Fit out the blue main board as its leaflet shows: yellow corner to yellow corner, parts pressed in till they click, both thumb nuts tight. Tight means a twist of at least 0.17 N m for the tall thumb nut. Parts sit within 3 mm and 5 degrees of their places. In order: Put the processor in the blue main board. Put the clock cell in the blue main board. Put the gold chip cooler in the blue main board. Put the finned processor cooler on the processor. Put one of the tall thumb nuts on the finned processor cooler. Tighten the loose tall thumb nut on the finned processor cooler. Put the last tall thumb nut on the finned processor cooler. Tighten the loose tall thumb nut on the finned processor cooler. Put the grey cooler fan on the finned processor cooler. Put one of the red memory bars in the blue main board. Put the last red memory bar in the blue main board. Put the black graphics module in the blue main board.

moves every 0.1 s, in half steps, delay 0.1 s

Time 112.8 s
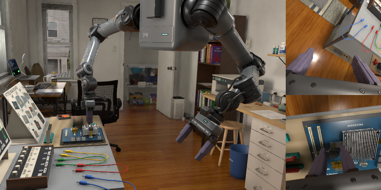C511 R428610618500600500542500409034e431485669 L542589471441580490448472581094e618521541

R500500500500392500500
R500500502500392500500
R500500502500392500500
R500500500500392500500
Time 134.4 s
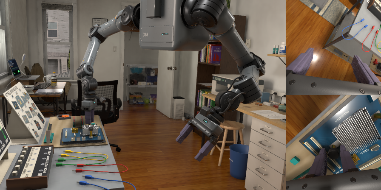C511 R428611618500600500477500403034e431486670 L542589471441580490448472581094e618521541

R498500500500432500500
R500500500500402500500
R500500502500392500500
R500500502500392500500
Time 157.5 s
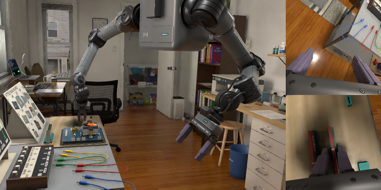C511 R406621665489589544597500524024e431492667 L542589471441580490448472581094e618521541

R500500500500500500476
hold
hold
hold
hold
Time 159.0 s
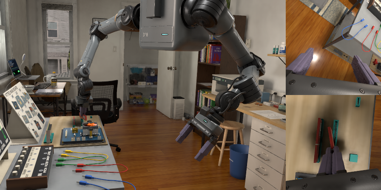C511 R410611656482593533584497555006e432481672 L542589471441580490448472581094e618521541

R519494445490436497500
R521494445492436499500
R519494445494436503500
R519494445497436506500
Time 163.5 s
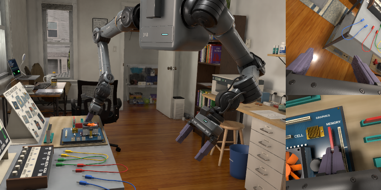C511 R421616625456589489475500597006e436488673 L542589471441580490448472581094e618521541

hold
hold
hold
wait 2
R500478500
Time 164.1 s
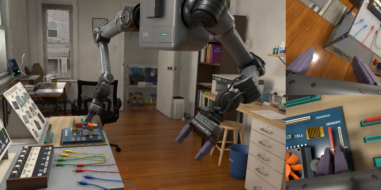C511 R421616625456589489475500597013e436488673 L542589471441580490448472581094e618521541

R497456504500506500500
R485456520494526497500
R474468536487548494500
R468484547485560494500
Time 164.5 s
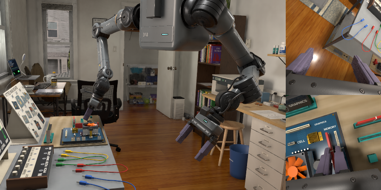C511 R418607629456590493495505600013e435479675 L542589471441580490448472581094e618521541

R466500551485566496500
R466506551486568498500
R466506549486566500500
R464506551484566502500
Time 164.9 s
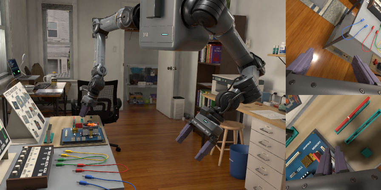C511 R412607639457590504538514591013e434476675 L542589471441580490448472581094e618521541

R466506551484568504500
R468506551487568506500
R468506547487566508500
R471506542487558510500
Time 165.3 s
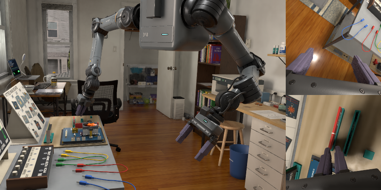C511 R404609650459590515577526558013e434475675 L542589471441580490448472581094e618521541

R476504535491546509500
R483504524493532507500
R490502513497520504500
R497502506498510502500
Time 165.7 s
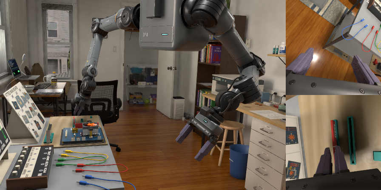C511 R399610657459588522589534530013e434476674 L542589471441580490448472581094e618521541

hold
hold
R500500500
R498502500499500496512
R494508503494500487500
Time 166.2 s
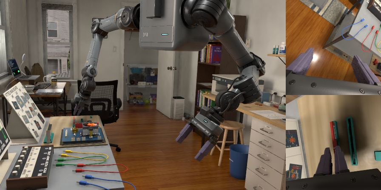C511 R399610658459588522590535527013e434476674 L542589471441580490448472581094e618521541

R491512507487498476500
R487514510481498466500
R487516510481498462500
R489520508481498462500
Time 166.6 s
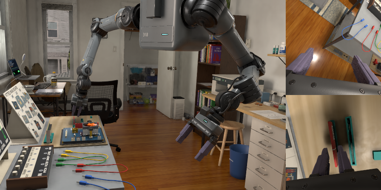C511 R397612659475596514594521526024e433476674 L542589471441580490448472581094e618521541

R491520507481498464500
R495524505487500476500
R498530502492500489500
R502528500
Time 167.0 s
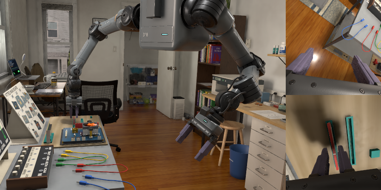C511 R395617661499600501597501525025e432482671 L542589471441580490448472581094e618521541

R500522500
R498512502
R500506500
hold
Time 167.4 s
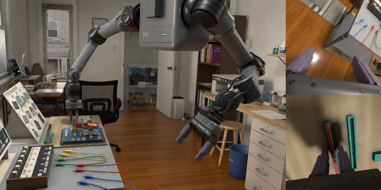C511 R395622660500600500597500525025e432487670 L542589471441580490448472581094e618521541

hold
hold
R500500500500500500476
hold
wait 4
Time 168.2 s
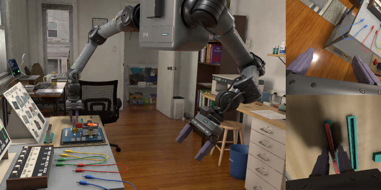C511 R395622660500600500597500525018e432487670 L542589471441580490448472581094e618521541

hold
hold
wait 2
R500478500
R504458497500504500500
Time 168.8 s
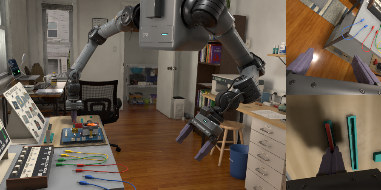C511 R395622660500600500597500525006e432487670 L542589471441580490448472581094e618521541

R516454484500526498500
R530460468500552498500
R539474457500566500500
R540486452500570500500
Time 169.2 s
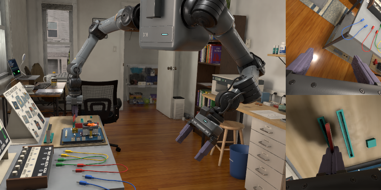C511 R399613657501600500600499505006e432478673 L542589471441580490448472581094e618521541

R542492452500572500500
R542492452500572500500
R542492452498572500500
R542494452498572500500
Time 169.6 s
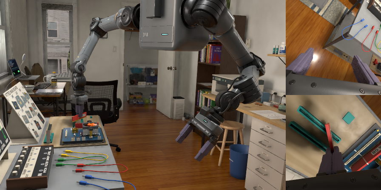C511 R408611646500600500588500452006e432475673 L542589471441580490448472581094e618521541

R542494454500572498500
R540496454500570498500
R535506459500562500500
R530516468500550500500
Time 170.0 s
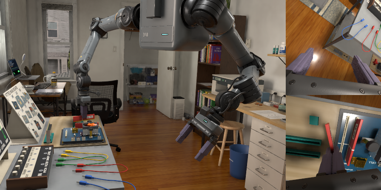C511 R417609636501600500550499413006e432476673 L542589471441580490448472581094e618521541

R517520480500532500500
R507522491500514500500
R500514498
hold
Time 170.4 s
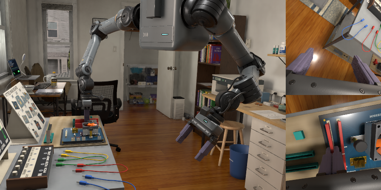C511 R421613631500600500526500403006e433481672 L542589471441580490448472581094e618521541

R500500500
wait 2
R500504502500502500500
R498510502
R498510502
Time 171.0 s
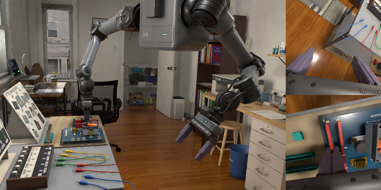C511 R421614631500600500525500403006e433482672 L542589471441580490448472581094e618521541

R500508500
R500508500
R500508500
hold
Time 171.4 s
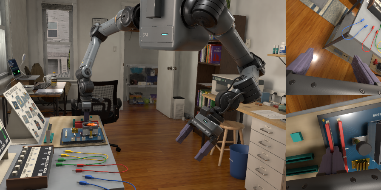C511 R421617631500600500525500403006e433484672 L542589471441580490448472581094e618521541

R500502500
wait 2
R500504500
R500508500e495502495
R500510500
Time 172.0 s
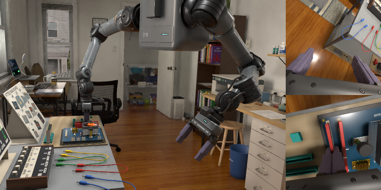C511 R421617631500600500525500403006e433484672 L542589471441580490448472581094e618521541

R500514500
R502518500
R502518500
hold
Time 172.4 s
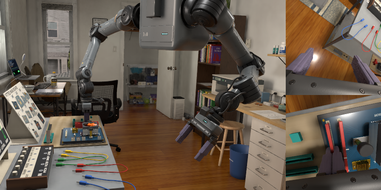C511 R421617631500600500525500403006e432484671 L542589471441580490448472581094e618520541

hold
R502514500
R502508500
R500504500
R500500500
hold
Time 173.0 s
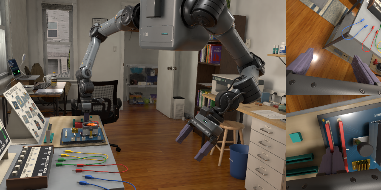C511 R421617631500600500525500403006e432484671 L542589471441580490448472581094e618521541

hold
R500500500500500500511
hold
hold
hold
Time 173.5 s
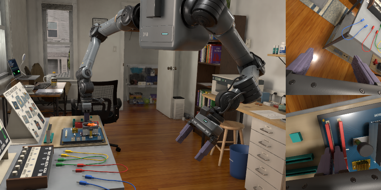C511 R421617631500600500525500403016e432484671 L542589471441580490448472581094e618521541

hold
hold
R500480500
R497460496500498502500
R482452484500482512500
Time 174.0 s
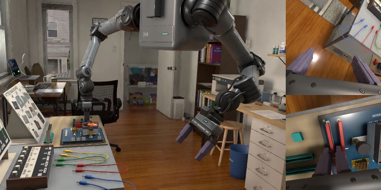C511 R421614631500600500525500403017e432482672 L542589471441580490448472581094e618521541

R467456468499462522500
R458470455500452530500
R451484452503446534500
R451490452507444535500
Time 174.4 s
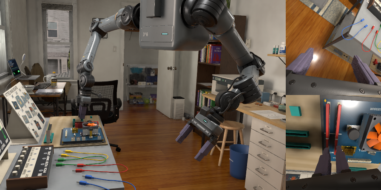C511 R412606622479598496556509418017e432477673 L542589471441580490448472581094e618521541

R451492450511446535500
R451492448516446530500
R448492446520444526500
R448492444523442519500
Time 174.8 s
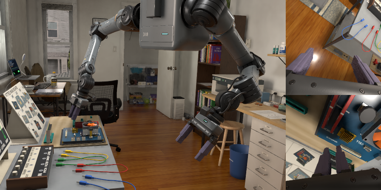C511 R401604611459591494580532450017e432484671 L542589471441580490448472581094e618521541

R448492444526440515500
R450492446528442510500
R453492448527446506500
R460494455525452503500
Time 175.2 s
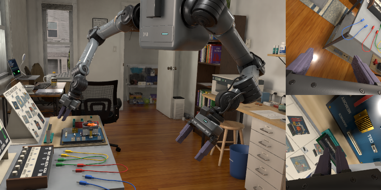C511 R391602600455589492589545491017e430489667 L542589471441580490448472581094e618521541

R467494462521460503500
R478496475514474502500
R488498485508484501500
R493498493
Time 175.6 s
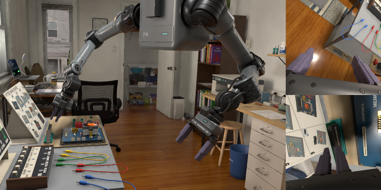C511 R385601593455589493587545520017e427494662 L542589471441580490448472581094e618521541

hold
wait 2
R500502500500500500516
hold
R502500500
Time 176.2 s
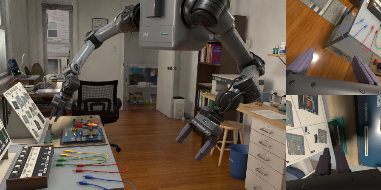C511 R384601592455589492586546522017e427494662 L542589471441580490448472581094e618521541

hold
hold
hold
R496504501501500494500
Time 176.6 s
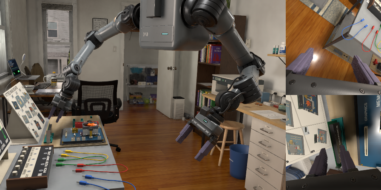C511 R385601592455589492586546522033e427494662 L542589471441580490448472581094e618521541

R492510501504500481500
R490514499504500471500
R488514500505500465500e477516461
R490516501507500461500e473520451
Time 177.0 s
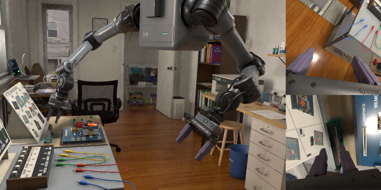C511 R383604592470595495592531523033e425496658 L542589471441580490448472581094e618521541

R488516500507500461500e475524445
R492518499506500467500
R494524499505500477500
R498528500504500485500
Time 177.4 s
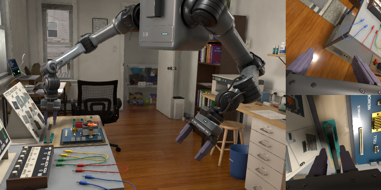C511 R381608592496600499597505524033e420501647 L542589471441580490448472581094e618521541

R500528500
R498524502
R500522502
R500514500
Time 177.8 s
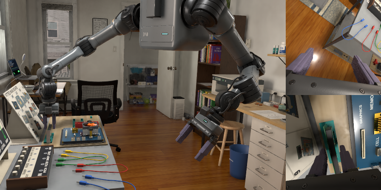C511 R381614593500600501597500524033e419505641 L542589471441580490448472581094e618521541

R500508500
hold
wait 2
R498500500500500500468
hold
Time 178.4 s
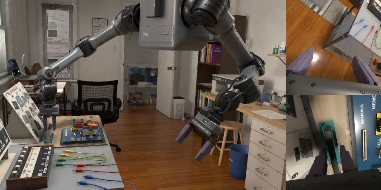C511 R381615593500600501597500524033e419506641 L542589471441580490448472581094e618521541

hold
hold
hold
hold
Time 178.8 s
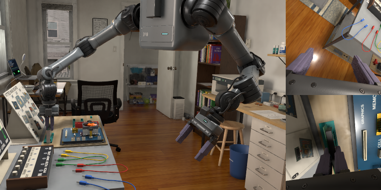C511 R380615593500600501597500524013e419506641 L542589471441580490448472581094e618521541

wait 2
R502482498
R506462499
R525452505
R546448510
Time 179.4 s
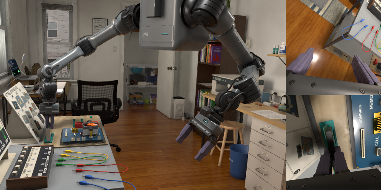C511 R382610593500600501597500524013e419502645 L542589471441580490448472581094e618521541

R568458511
R580472512500498498500
R572492509
R553508507
